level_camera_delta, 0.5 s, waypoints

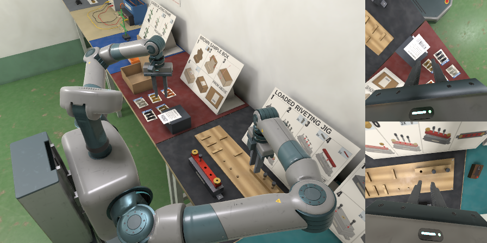R 252 885 687, -1 100 0, 23 0 -97, 30. L -139 803 1080, 1 100 0, -100 1 8, 35. Base. Camera 1804, -3 68 74, 100 4 0

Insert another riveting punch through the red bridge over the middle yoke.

R545515486500502499500 L499500500 B500500500
